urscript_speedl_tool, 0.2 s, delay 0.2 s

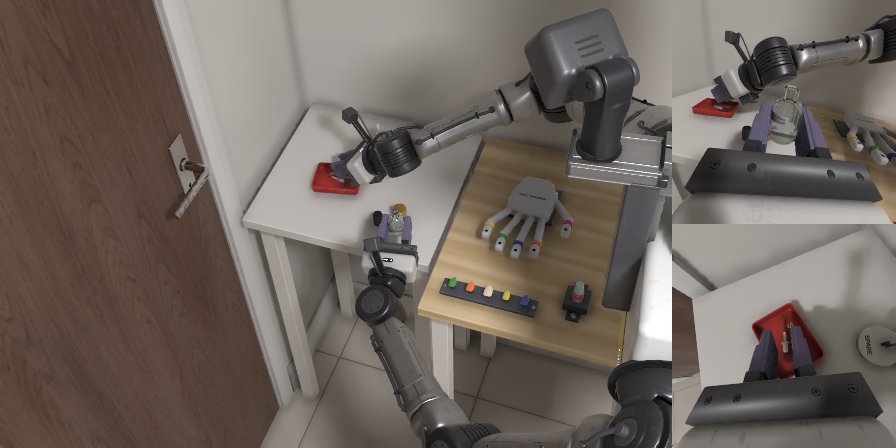R -122 1295 1293, -67 59 46, 57 0 82, 20. L -19 1238 1070, 21 -21 96, 98 0 -22, 31. Base. Camera 2131, -8 75 66, 99 11 0

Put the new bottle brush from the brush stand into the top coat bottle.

speedl(in_tool([0.046, 0.115, -0.040, -0.10, -0.88, 0.32]), a=5) # right
rq_move(174) # right
speedl(in_tool([0.000, 0.000, 0.000, 0.00, 0.00, 0.00]), a=5) # left
rq_move(254) # left
set_base([0.000, 0.000, 0.00])
